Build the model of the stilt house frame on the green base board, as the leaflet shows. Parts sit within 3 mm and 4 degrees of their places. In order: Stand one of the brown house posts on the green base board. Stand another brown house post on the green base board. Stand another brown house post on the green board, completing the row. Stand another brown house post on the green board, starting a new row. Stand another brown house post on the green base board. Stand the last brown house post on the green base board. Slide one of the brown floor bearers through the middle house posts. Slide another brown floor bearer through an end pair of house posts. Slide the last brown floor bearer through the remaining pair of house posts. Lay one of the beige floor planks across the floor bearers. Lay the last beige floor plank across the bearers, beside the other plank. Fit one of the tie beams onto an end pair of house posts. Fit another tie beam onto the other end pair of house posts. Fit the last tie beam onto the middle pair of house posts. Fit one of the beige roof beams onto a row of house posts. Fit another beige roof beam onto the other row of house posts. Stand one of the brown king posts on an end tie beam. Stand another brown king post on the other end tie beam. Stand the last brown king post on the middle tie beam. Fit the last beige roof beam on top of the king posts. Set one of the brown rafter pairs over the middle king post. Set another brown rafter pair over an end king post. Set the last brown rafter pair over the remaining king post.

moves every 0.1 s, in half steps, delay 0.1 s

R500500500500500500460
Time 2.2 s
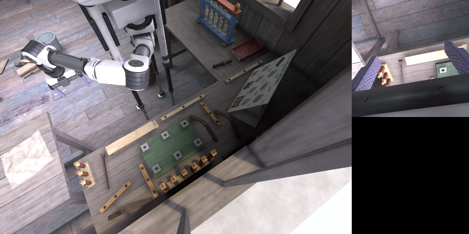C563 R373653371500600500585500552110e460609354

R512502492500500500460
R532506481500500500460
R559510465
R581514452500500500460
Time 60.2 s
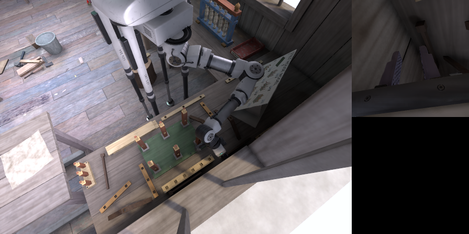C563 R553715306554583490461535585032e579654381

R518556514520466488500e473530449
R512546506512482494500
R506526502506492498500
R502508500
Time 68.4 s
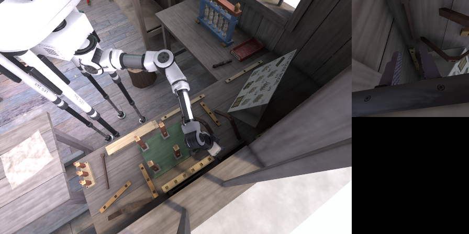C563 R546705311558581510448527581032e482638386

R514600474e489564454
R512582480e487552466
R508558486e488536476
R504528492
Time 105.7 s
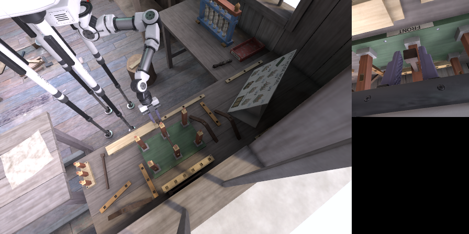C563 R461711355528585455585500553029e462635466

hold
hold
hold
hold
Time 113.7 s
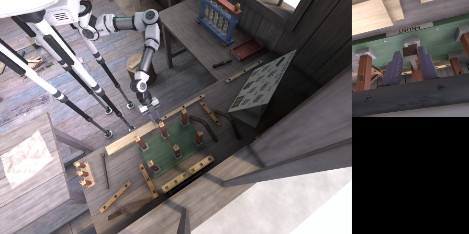C563 R461711355528585455585500553028e462635466

hold
hold
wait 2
R500498502500500500497
R498496504
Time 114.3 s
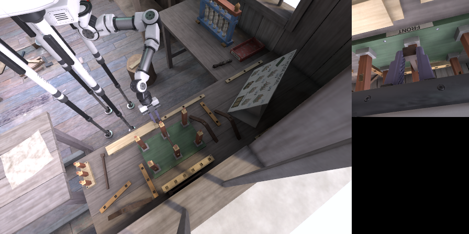C563 R461711355528585455585500553021e462635466

hold
R500498502500500500510
R500500500500500500507
hold
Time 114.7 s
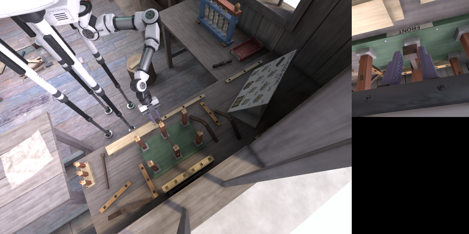C563 R461711356528585455585500553031e462634466

hold
hold
hold
hold
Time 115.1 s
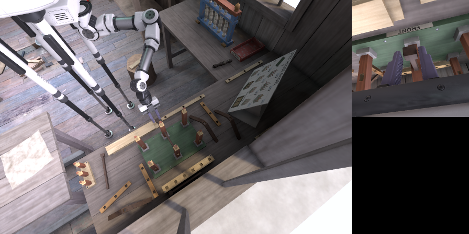C563 R461711355528585455585500553028e462634466

R500500500500500500472
hold
hold
hold
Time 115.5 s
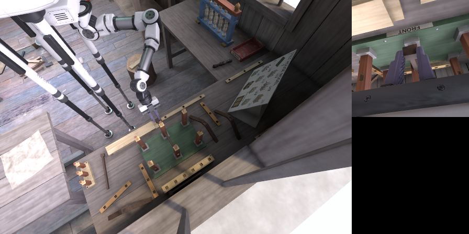C563 R461711355528585455585500553021e462634466

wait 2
R502500498
R504500494
R504500490
R504500490
R506500490
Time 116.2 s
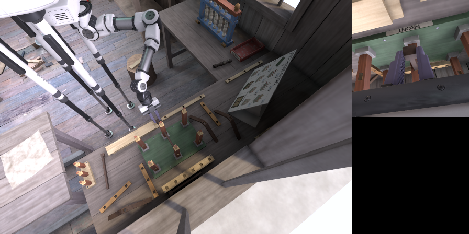C563 R462711354528585455585500553021e462635465

R506500490
R506500490
R506500490
R506500490
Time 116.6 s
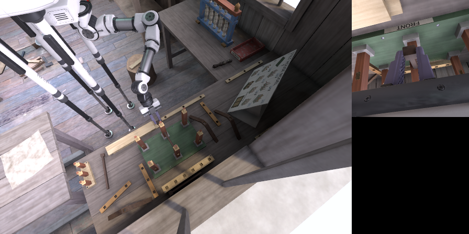C563 R463711352528585455585500553021e462635463

R506500488
R506500488
R506500490500500500500
R506500492498500500510
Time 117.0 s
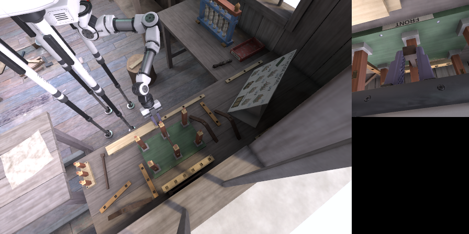C563 R464711350528585455585500553021e462636462

R504500496500500500507
hold
hold
hold
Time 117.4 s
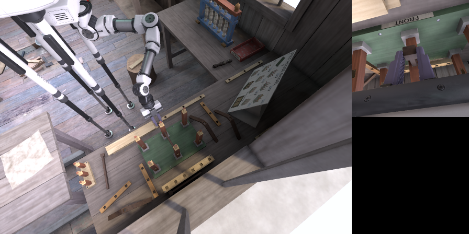C563 R465711349528585456585500553028e462636461

hold
hold
hold
R490504516
R483510532e502494524
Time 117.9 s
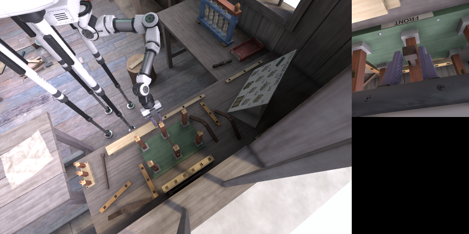C563 R464711350528585456585500553028e462636462

R497510536
R517506528
R524504508
R520502488
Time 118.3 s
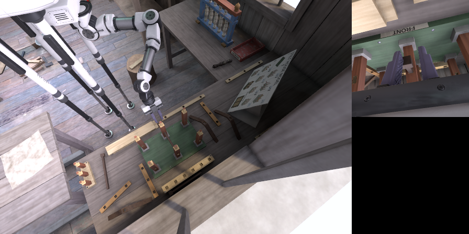C563 R466713356528585455585500553028e463636467

R516500476
R516500474
R514500476
R512498480
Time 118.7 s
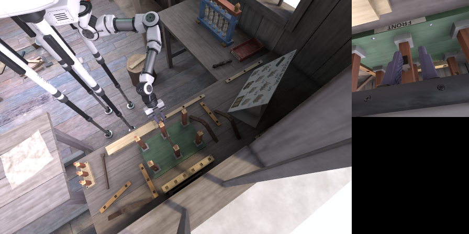C563 R469713351528585456585500553028e462637463

R506498488
hold
hold
R490490516e500484514
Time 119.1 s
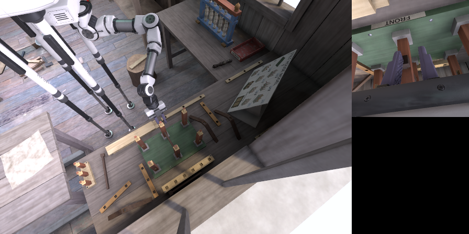C563 R470713349528585456585500553028e462637462

R475480530500500500503
R448482519498502498500
R424492495498504496500e498496482
R409508470500506494500e497506450
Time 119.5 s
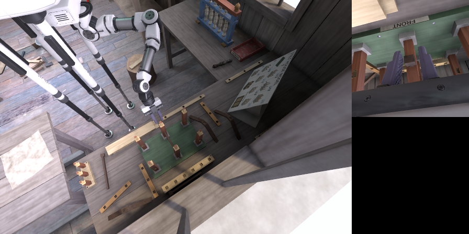C563 R460710352529584454585499552028e462634464

R405514456500508494500e493512432
R401516450498508494500e489518424
R403516452498506494500e485524424
R403514450498506494500e480522418
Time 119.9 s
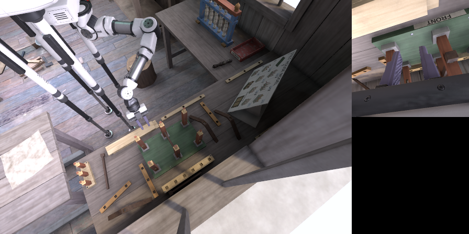C563 R441712343530582452587496548031e460637449

R403516450498508494500e476524416
R403512450498508494500e470516413
R403516452498506494500
R403516450498506494500
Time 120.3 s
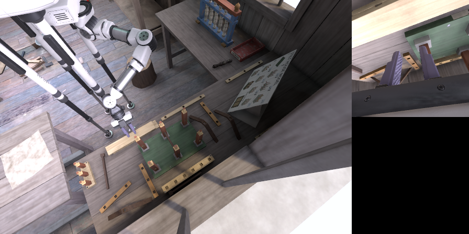C563 R420716333532581450589492544031e454642431

R405514448496508494500e452518415
R403514450496508494500e446510415
R403514450498508494500e440512417
R403514450498506492500e433522421
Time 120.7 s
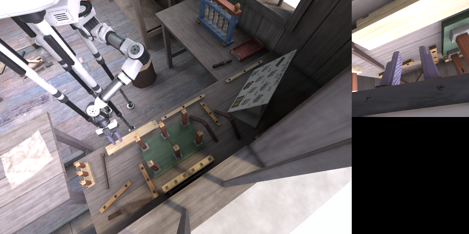C563 R400719322532578447591489540031e443646413

R403512450496506494500e429522427
R405514452498506494500e427520433
R415516456498506494500e429520441
R437522469498506496500e449518461
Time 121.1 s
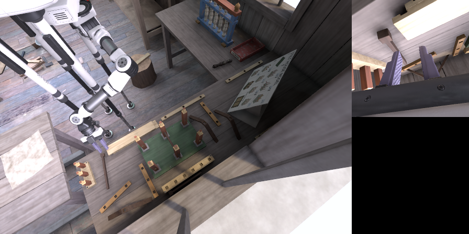C563 R379723312534576445592485536031e428650399

R462524479498504498500e466516477
R484516490e486508492
hold
hold
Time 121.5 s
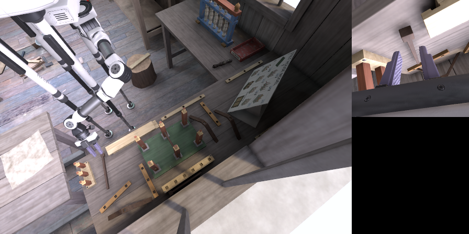C563 R376726310534576444592484535031e423652396

hold
R504522502
R506540502
R506546502
R504534500e496514500
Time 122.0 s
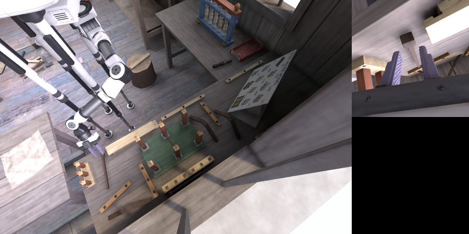C563 R377731310534576444592484535031e423656396

R502522502
hold
hold
R502500500500498500469
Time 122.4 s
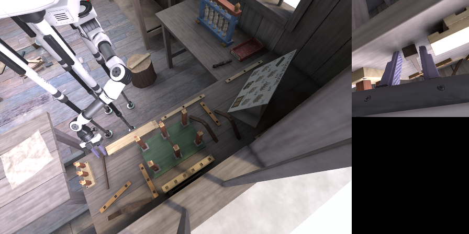C563 R377735310534575444592484535031e422657396

hold
hold
hold
hold
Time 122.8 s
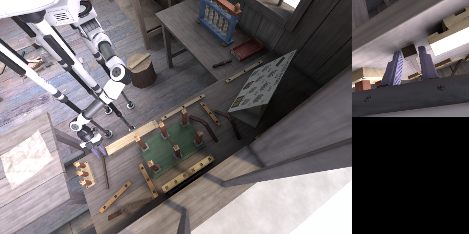C563 R377735310534575444592484535021e422657396

hold
hold
hold
R496476500
R492448498
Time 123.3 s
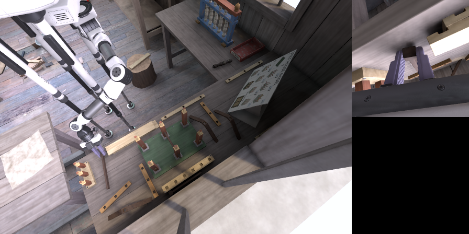C563 R377734310534576444592484535021e422657396

R490418496e508454498
R488400496e506442496
R486388496e504440496
R486386496
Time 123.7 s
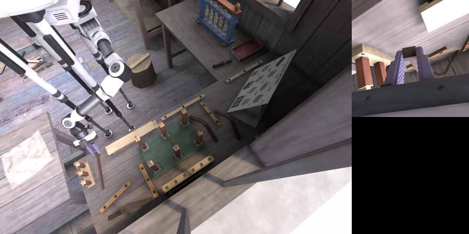C563 R375716310534576444592484535021e424646396

R490386500
R500388508e510436508
R521400528498498502500e532436527
R545416547e553446547
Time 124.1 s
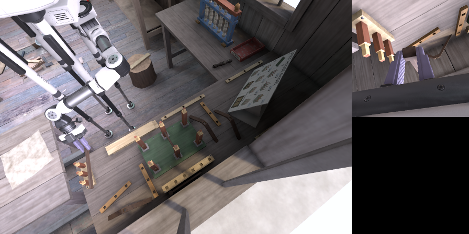C563 R374693311534575444592485535021e427634398

R567444563500496504500e565466561
R577466573500494502500e575480575
R583476578498494504500e574486585
R583480580e570484593
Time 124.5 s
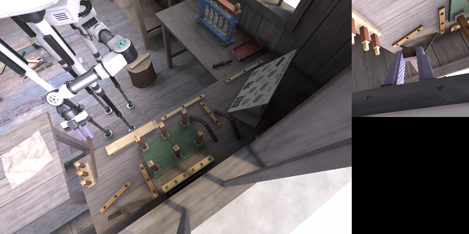C563 R388681324534575444592487538021e442628413

R585482578500494504500e566488599
R585484578500494504500e558492603
R583482578500494504500e554494611
R583482580500496502500e546494617
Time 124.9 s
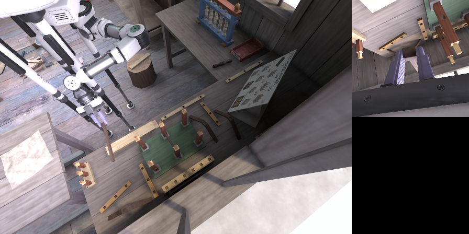C563 R405677340534576444591490541021e455626435

R583480578498496502500e538500621
R583480578498494504500e530500627
R583480578498494504500e522502632
R583480578500494504500e512504632
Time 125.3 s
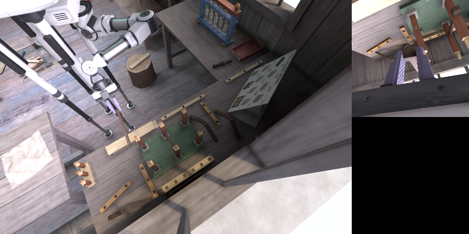C563 R422673357534575444589493545021e461626461

R583480576500496504500e502508632
R583480576498496504500e490508630
R583480576498494502500
R583480578498494502500
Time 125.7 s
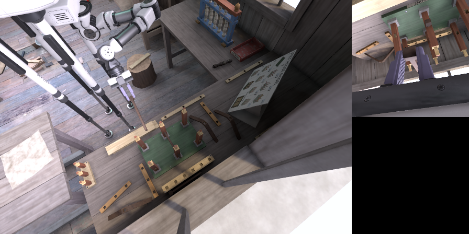C563 R442668375534576444588496548021e460628489

R583478576498496504500
R585480576498496504500e460516609
R585482576498494502500
R583492576498494502500
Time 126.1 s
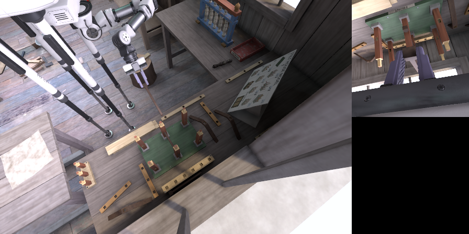C563 R457664389534576444587498550021e452632512

R575522567498494502500
R565556557498496502500
R541586535
R520604516e484556518
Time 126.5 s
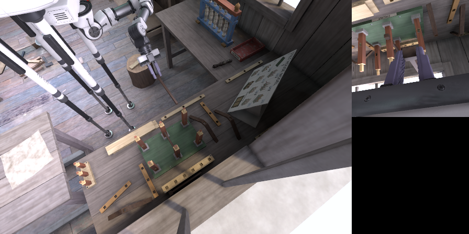C563 R472671402535575444585500553021e445643524

R504614502e490556508
R502616500e490564502
R500612498e488570500
R500606498e488562498
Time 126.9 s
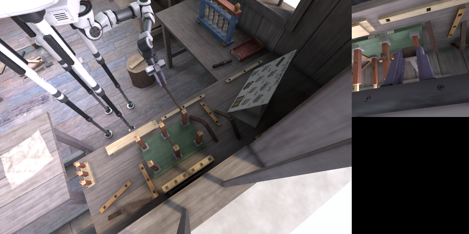C563 R473697403535575444585500553021e442656525

R500584498
R500560500
R498530500
R500512500
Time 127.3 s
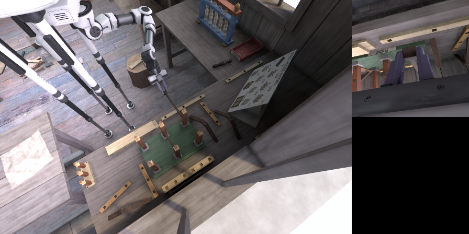C563 R473711402535575444585500553021e440664524

R500500500
hold
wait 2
R502500500
R506500500
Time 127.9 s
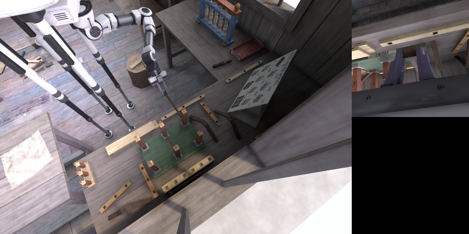C563 R473711402535575445585500553021e440664524

R510500500
R510498498
R508498496
R508500494
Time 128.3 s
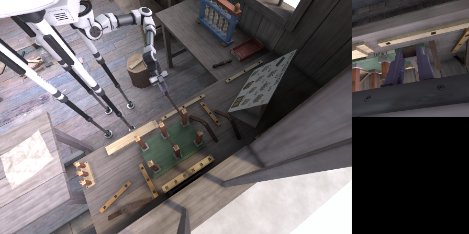C563 R475711402535575445585500553021e441664524

R506500492
R506500492
R506500492
R506500490
